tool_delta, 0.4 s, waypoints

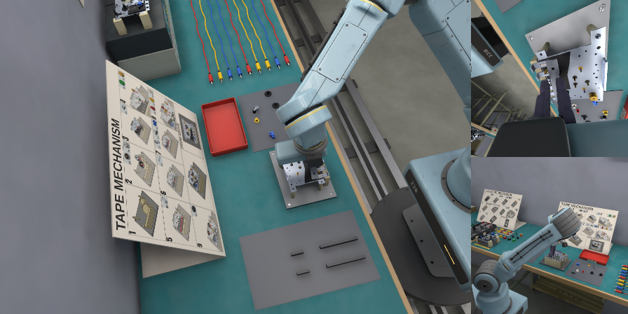R 103 713 404, 20 98 4, -98 20 -6, 10. Camera 791, -10 85 51, 99 12 0

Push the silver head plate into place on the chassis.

R500501502500500500501
